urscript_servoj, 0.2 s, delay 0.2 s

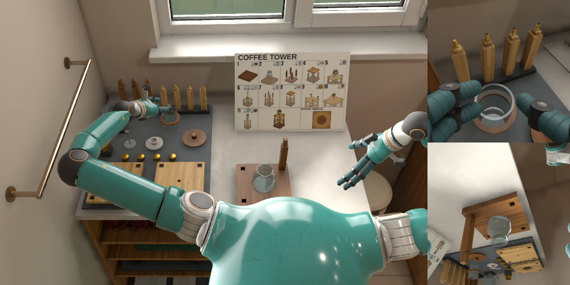R joints 58 94 7 139 -55 77 84, 328 -171 1037, 14 53 -84, -97 24 -1, 126, tips 0 -75 146, 12 74 147, -12 74 147. L joints 97 108 -85 99 -51 20 -118, 618 443 960, 78 -30 -55, -35 -94 2, 33, tips 0 26 146, 12 -25 147, -12 -24 146. Torso joints 387. Base. Camera -471 95 1971, 67 10 -74, 11 -99 -4
servoj([1.0131, 1.6463, 0.1285, 2.4188, -0.9580, 1.3450, 1.4741]) # right
rq_move(0) # right
set_thumb([0.000, -0.075, 0.146]) # right
set_index([0.012, 0.074, 0.147]) # right
set_middle([-0.012, 0.074, 0.147]) # right
servoj([1.6934, 1.8932, -1.4753, 1.7282, -0.8959, 0.3420, -2.0522]) # left
rq_move(189) # left
set_thumb([0.000, 0.026, 0.146]) # left
set_index([0.012, -0.025, 0.147]) # left
set_middle([-0.012, -0.024, 0.146]) # left
set_torso([0.387])
set_base([0.000, 0.000, 0.0000])

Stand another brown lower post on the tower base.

servoj([1.0054, 1.6432, 0.1281, 2.4202, -0.9629, 1.3439, 1.4727]) # right
servoj([1.7621, 1.8262, -1.5670, 1.4682, -0.9230, 0.3831, -1.9758]) # left
set_thumb([0.000, 0.025, 0.146]) # left
set_middle([-0.012, -0.025, 0.146]) # left
set_torso([0.389])
